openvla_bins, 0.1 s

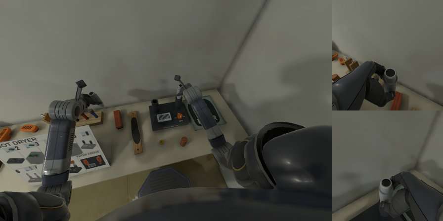R 92 -118 727, -42 18 89, 62 -65 43, 28, tips 15 25 124, 23 68 125, 5 67 125, -10 43 56, -22 42 51. L -387 -53 617, 28 4 96, 87 41 -27, 28, tips 16 -24 124, 23 -68 125, 6 -67 125, -10 -43 56, -22 -42 51. Base. Camera 744, 0 -56 -83

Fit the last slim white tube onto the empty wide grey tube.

128 129 130 128 128 128 36 128 128 128 128 128 128 128 128 128 128 128 128 128 128 128 128 128 128 128 128 128 36 128 128 128 128 128 128 128 128 128 128 128 128 128 128 128 128 128 128
